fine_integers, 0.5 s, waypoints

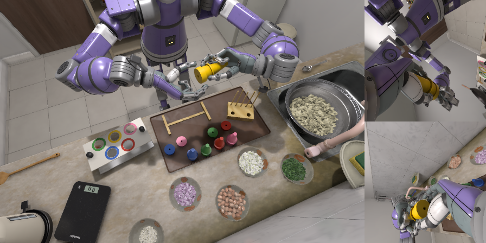R 467 -33 398, -17 98 0, 84 15 -52, 61, tips 15 9 124, 24 84 126, 6 85 125, -10 40 66. L 460 3 398, 11 -99 1, 99 11 8, 33, tips 15 -21 124, 24 -69 125, 7 -70 124, -10 -43 56. Base. Camera 806 -199 855, -42 13 -90, 34 94 -2
46711,-3315,39825,-13250,-9066,-6651,6064,1513,888,12432,2390,8440,12565,624,8466,12540,-983,3993,6578,45990,265,39834,11593,11992,-10764,3312,1481,-2130,12430,2358,-6898,12531,706,-6987,12435,-1004,-4350,5583,0,0,0

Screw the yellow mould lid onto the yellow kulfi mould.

46751,-3258,39876,-11933,-11314,-9166,4599,1527,1648,12435,2388,7682,12566,621,7620,12544,-982,3998,6565,45935,164,39807,7395,15887,-15569,1830,1836,-5184,11526,2172,-5396,12140,506,-5387,11835,-1003,-4357,5585,-11,-19,-1
